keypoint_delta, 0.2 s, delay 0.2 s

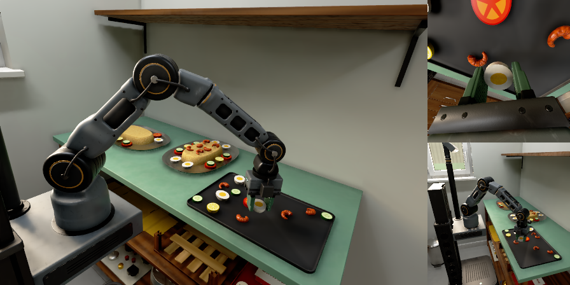R 172 427 587, 0 100 0, 99 0 11, 42. Base. Camera 495, 3 38 93, 100 -8 0

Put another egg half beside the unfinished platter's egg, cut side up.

R422499584506500492494501507 B500500500
